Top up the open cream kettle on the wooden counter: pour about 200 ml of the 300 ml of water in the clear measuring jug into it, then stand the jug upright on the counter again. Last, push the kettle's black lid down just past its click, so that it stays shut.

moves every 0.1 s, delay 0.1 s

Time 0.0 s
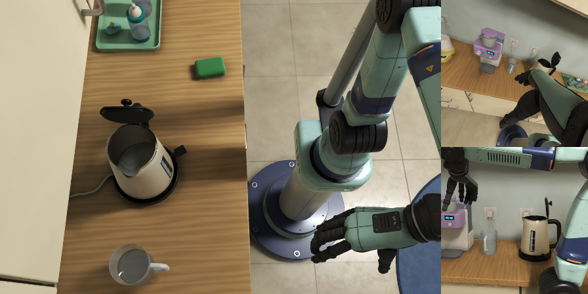C569 R559681266489594469402494518096t515488623i521606624m504606625r487607622l472604602e588646375

hold
R495500499500499499500
R488501499501498498500
R473503497502496495500
R457505497504493492500
R442507496504490489500
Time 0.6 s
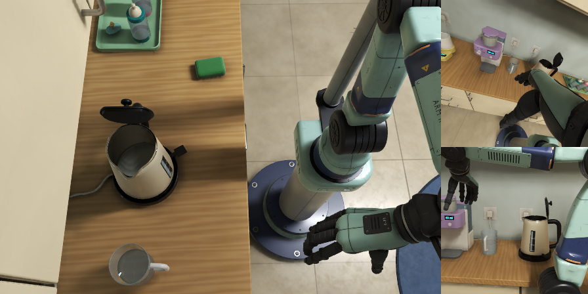C569 R556681266491595470401496516096t515488623i521606624m504606625r487607622l472604602e588646374

R432508497504488488500
R427510499503487488500
R425512501502487490500
R425513504500487491500
R426514506498487493500
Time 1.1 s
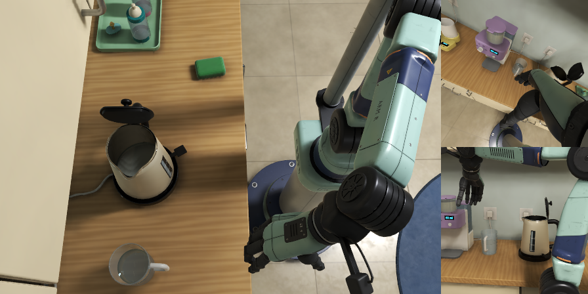C569 R529685265513596476401513499096t515488623i521606624m504606625r487607622l472604602e590644368

R427516509497487495500
R427518512496487497500
R428520513495487498500
R429522515494487500500
R430523515494488501500
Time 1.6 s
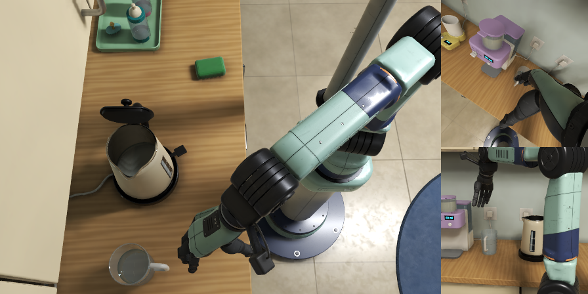C569 R501692268524594476404520480096t515488623i521606624m504606625r487607622l472604602e590643351

R431525516493489503500
R431527515493489504500
R432528516493489504500
R432530515493489505500
R434531515492489505500
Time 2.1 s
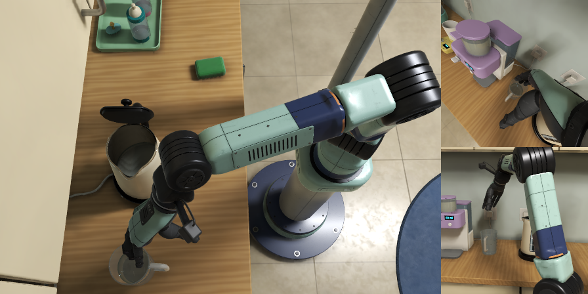C569 R474702274525593472408514463096t515488623i521606624m504606625r487607622l472604602e578647332

R436532514492490506500
R440532513491491506500
R450528511492492505500
R462522508494494504500
R476514505496496503500
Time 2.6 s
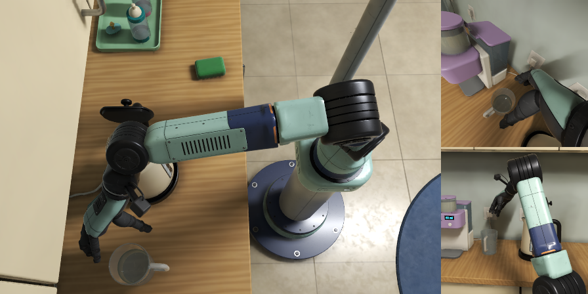C569 R450714279523591466413503450096t515488623i521606624m504606625r487607622l472604602e556654324

R487508502
R495503501
hold
hold
R500501500
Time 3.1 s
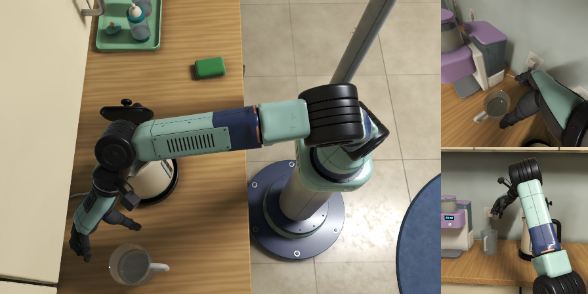C569 R445716279522591464415500448096t515488623i521606624m504606625r487607622l472604602e550657324

R501506498
R502513496
R504525492
R506535488
R508544485e499505490
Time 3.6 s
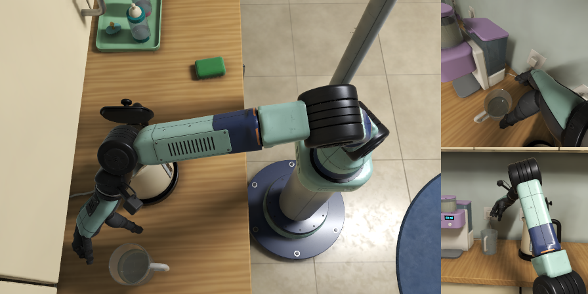C569 R446721278522591464415500448096t515488623i521606624m504606625r487607622l472604602e550657324

R509547483
R509543484
R508536486
R507528489
R506521492
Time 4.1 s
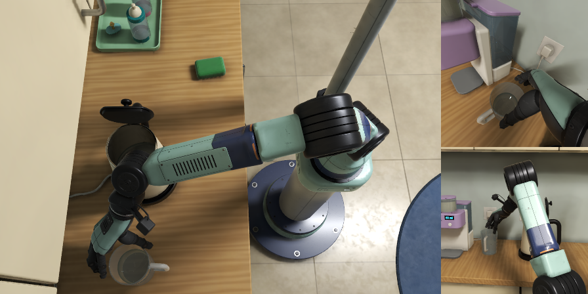C569 R449737272522591464414500448096t515488623i521606624m504606625r487607622l472604602e549659320

R504513495
hold
hold
Rt500505501i500495501m500495500r500495500l500497502
hold
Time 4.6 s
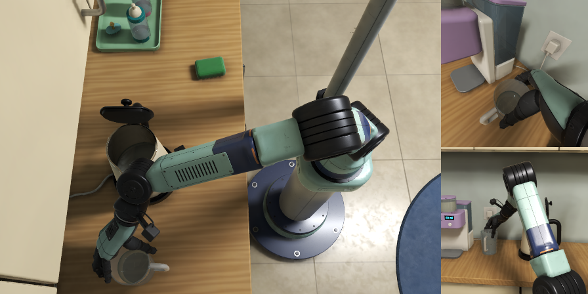C569 R450742270522591464414500448096t515488623i521606624m504606625r487607622l472604602e548660319

Ri500501500m500495500r500495500l500497502
Rt500507500m500495500r500495500l500496502
Rt500501500m500495500r500495500
Rm500495500r500495500l500497501
Rt500504501i500495502m500499500l500497501
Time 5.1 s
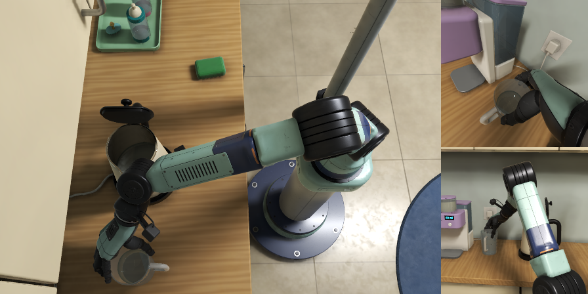C569 R451742270522591464414500448093t515494624i521606624m504598625r488597622l472598605e548660319

Rt500517502i500489503m500497500
Rt501529501i499484504m500494500
Rt501537499i499481503m500490500
Ri499482503
Ri499481503m501489500r500499500
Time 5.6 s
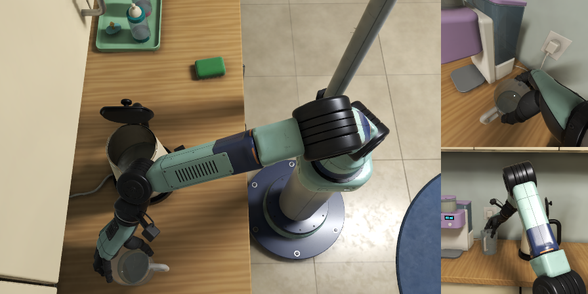C569 R451742270522591464414500448087t515498625i521602625m504598625r488596622l472596606e548660319

Rm501488500
Ri499483503
hold
hold
R500501500500503500500
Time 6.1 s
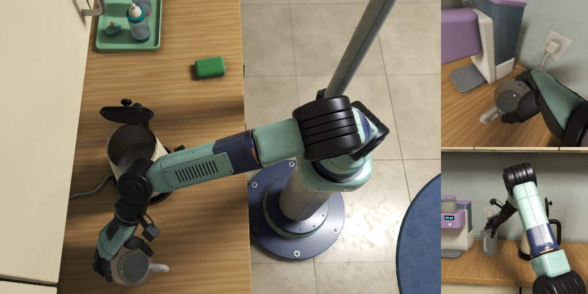C569 R451742270522591464414500448086t515498625i521601625m504598625r488595622l472596606e548660319

R500501500500506500500
R500501500500512500500
R501500500500517500500
R502500501500521500500
R502501500500523500500
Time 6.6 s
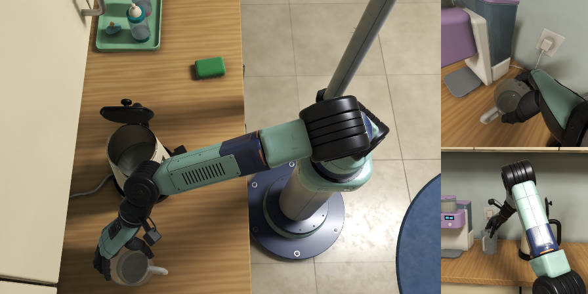C569 R450742270517591461408500460086t515498625i522601625m504598625r488595622l472596606e551659319

R502501500500524500500
R502501499500524500500
R502501499500524500500
R502501499500524500500
R502501499500525500500t503533499i498483503
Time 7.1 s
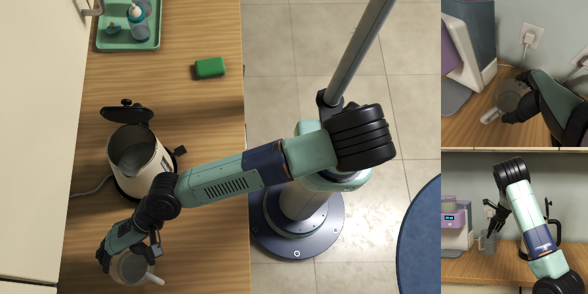C569 R451742270504591458400500491086t514498625i522601625m504598625r488595622l472596606e561657314

R502501499501525500500
R502501499501525500500
R502501499500524500500
R502501499500524500500
R502501498500524500500e527538448
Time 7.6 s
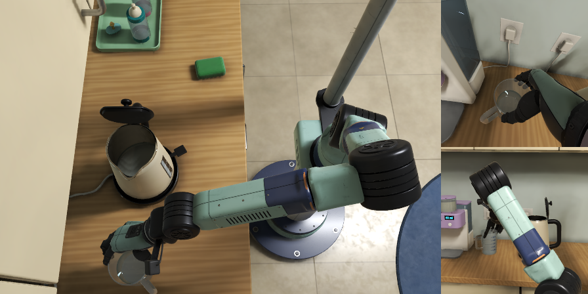C569 R451742270489591459403500525087t515498625i522601625m504598625r488595622l472596606e572662300

R502501498500525499500
R502501497500525499500
R502500497500525499500
R502500497500524500500
R502500498501524500500
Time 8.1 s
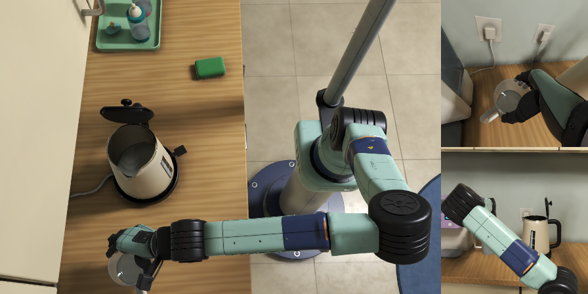C569 R451742270478591464415500552087t515498625i522601625m504598625r488595622l472596606e581678281

R501500498500522500500
R501500499500519500500
R500500499500514500500
hold
R500500499500504499500t501525500i498488502m501491500l501499501
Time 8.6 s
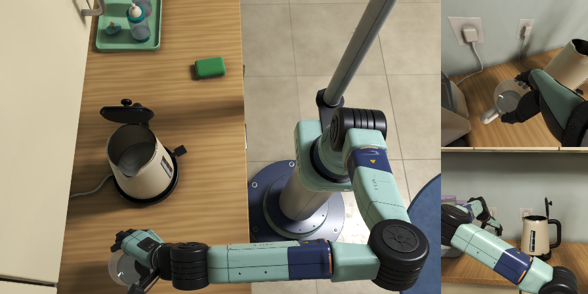C569 R451742270468591472434499575087t515498625i521601625m504598625r488595622l472596606e584693270

R500500500t500508501i499496501m500497500l500500501
Rt500499500i500501500m500501500r500501500l500501500
Rt500497500i500503500m500503500r500504500l500503499
Rt500497500i500503499m500505500r500506500l500506497
Rt500492499m500508500r500508500l500511494
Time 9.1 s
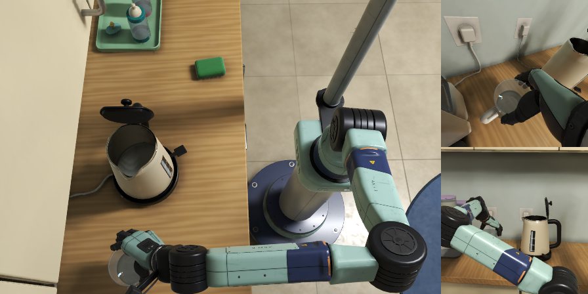C569 R451742269468591473436500577093t515495624i522606624m504601625r488597622l472597606e583694270

Rt500491498m500505500r500507500
Rr500506500l499505497
Rt500498500
Rt500501500l500499501
Ri499502499
